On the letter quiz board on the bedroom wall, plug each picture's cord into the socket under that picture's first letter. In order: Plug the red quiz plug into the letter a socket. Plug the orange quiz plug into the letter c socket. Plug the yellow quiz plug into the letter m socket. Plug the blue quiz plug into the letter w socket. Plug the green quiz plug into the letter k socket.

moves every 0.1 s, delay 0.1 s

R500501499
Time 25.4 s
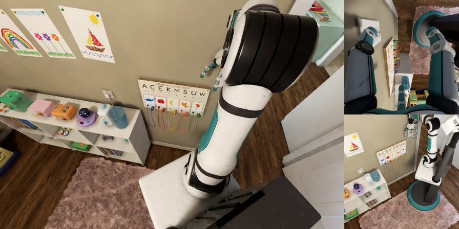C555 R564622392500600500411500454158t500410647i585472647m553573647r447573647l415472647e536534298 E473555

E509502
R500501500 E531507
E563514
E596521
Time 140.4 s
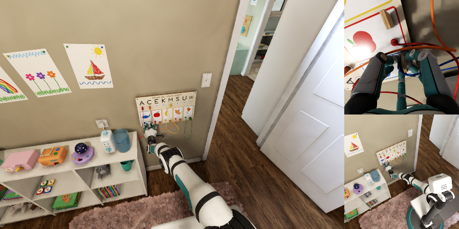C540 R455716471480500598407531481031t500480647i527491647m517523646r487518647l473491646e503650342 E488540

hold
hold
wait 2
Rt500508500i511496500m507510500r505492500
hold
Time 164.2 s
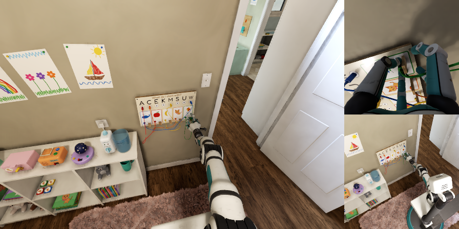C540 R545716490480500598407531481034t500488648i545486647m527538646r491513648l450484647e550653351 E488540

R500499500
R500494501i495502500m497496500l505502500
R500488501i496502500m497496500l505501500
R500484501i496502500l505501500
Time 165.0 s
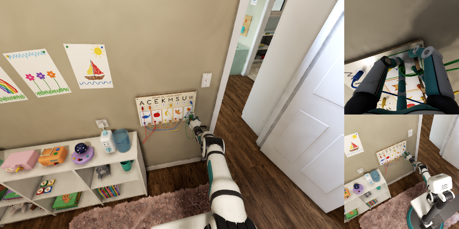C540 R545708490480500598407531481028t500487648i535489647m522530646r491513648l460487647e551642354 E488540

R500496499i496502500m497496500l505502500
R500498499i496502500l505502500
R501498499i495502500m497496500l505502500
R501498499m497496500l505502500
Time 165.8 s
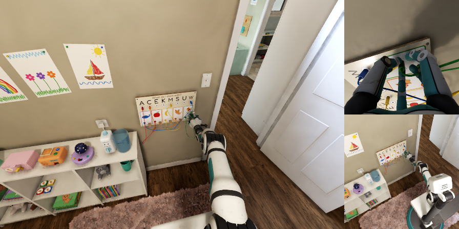C540 R545705489480500598407531481021t500487648i525492647m516522646r491513648l471490647e551637354 E488540

Ri495502500m497496500l505502500
R501499499i495502500m497496500l505502500
R501498499i495502500m497496500l505502500
R501498498i495502500m497496500l505502500
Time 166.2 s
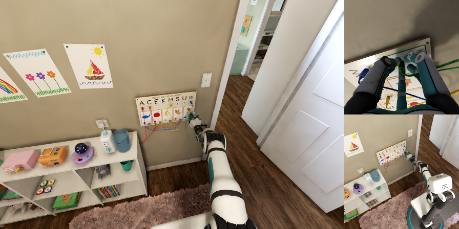C540 R545705488480500598407531481018t500487648i519494647m513518647r491513648l476492647e551636354 E488540

R500498498i495502500m497496500l505502500
R500499498i494502500m497496500l505502500
R501499498i494502500m497496500l506502500
Ri494502500m497495500l506502500
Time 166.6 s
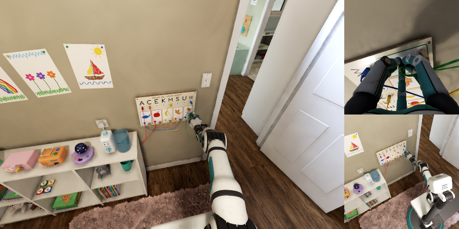C540 R545704488480500598407531481014t500487648i514496647m510513647r491513648l482494647e551634354 E488540

Ri499500499m498497500l506502500
Ri496501498m498498499r502496498l503501499
Rt500509495i488504492m494491493r507489493l510503493
Rt500515492i480506488m489485488r512483488l517505488
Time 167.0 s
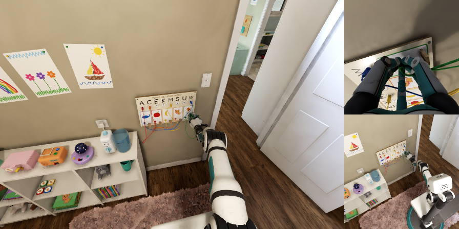C540 R545703487480500598407531481013t500487648i512496648m508512648r491513648l485496648e551633355 E488540

Rt500518489i477507484m487481485r515479484l521507485
Rt500517490i478507485m487482486
R499500499
Rr514480485
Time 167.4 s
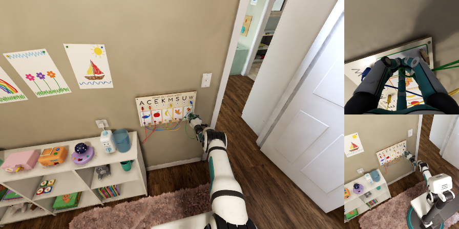C540 R545703487480500598407531481010t500488647i511497647m507511647r492513647l486496646e551633355 E488540

R500500499
hold
hold
hold
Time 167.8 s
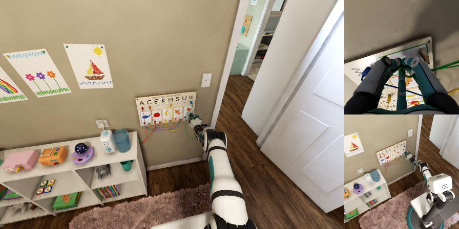C540 R545703487480500598407531481010t500489647i511497647m507511647r492513647l486496646e551633355 E488540

hold
R502500493
R503500484
R506500472
R507501463
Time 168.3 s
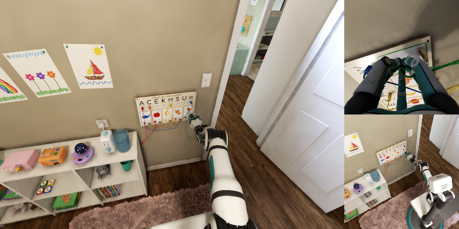C540 R546703484480500598407531481010t500489647i511497647m507511647r492513647l486496646e552630355 E488540

R505499462
R498496465
R483489470
R468483475
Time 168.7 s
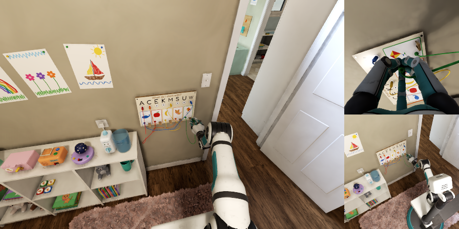C540 R547703469480500598407531481010t500489647i511497647m507511647r492513647l486496646e553618354 E488540

R458478482
R454477486
R452476488
R451476489
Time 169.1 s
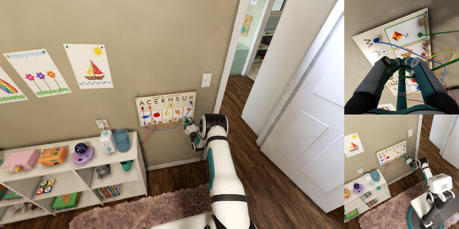C540 R534695461480500598407531481010t500489647i511497647m507511647r492513647l486496646e543605353 E488540

R451476491
R452477493
R453478499
R454479509
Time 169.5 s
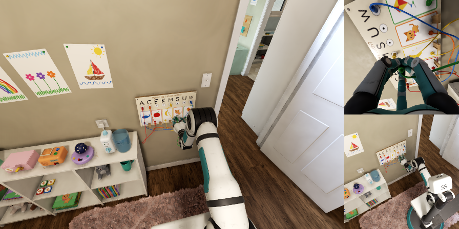C540 R510683456480500598407531481010t500489647i511497647m507511647r492513647l486496646e530595349 E488540

R459482523
R466487533i479506486r513479484
R477493534
R487497530
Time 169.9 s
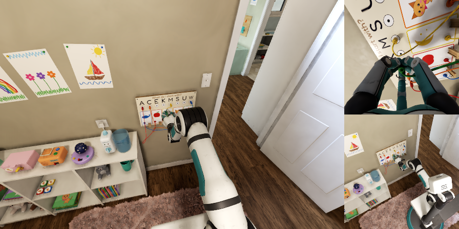C540 R492676465480500598407531481010t500489647i511497647m507511647r492513647l486496646e520595347 E488540

R495499523
R498500515i478507485r514480485
R500500507
hold
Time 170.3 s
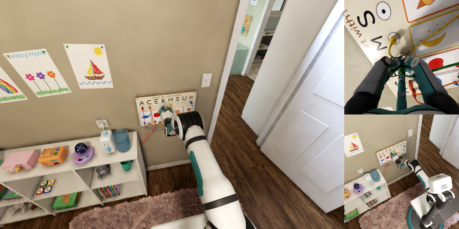C540 R488674475480500598407531481010t500488647i510497647m507510647r492512647l486496646e519601348 E488540

hold
hold
hold
hold
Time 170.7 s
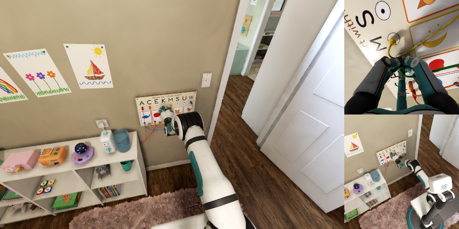C540 R488675476480500598407531481010t500489647i510497647m507510647r492513647l486496646e519601349 E488540

hold
hold
hold
R501501502
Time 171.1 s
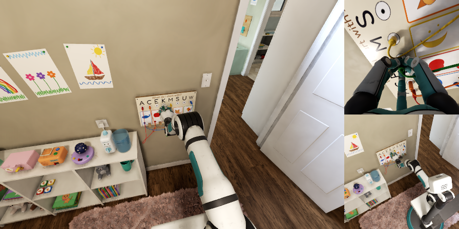C540 R488675476480500598407531481010t500489647i510497647m507510647r492513647l486496646e519601349 E488540

R501501505
R500501507
R499500507
R499500508
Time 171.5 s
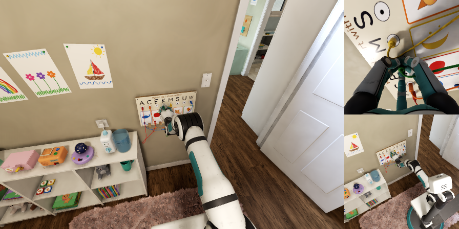C540 R488675478480500598407531481010t500489647i510497647m507510647r492513647l486496646e519603349 E488540

R499499509
R498499511
R497499513
R497498515
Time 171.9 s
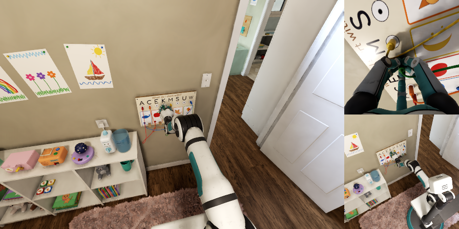C540 R487675481480500598407531481010t500489647i510497647m507510646r492513647l487496646e519605350 E488540

R497499516
hold
hold
hold
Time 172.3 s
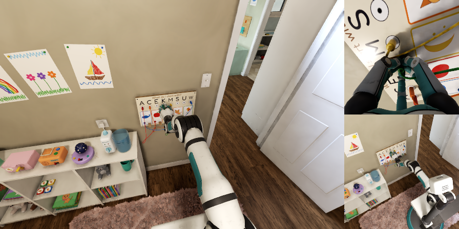C540 R487675483480500598407531481009t500489647i510497646m507510646r492512647l486496646e519607351 E488540

hold
R498500508
R499500503
R500500500
R500500499
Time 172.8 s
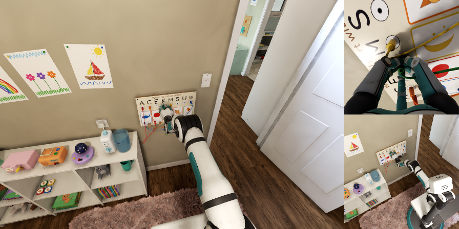C540 R487675482480500598407531481010t500489647i510497646m507510646r492512647l486496646e519606351 E488540

R500500499
hold
hold
hold
hold
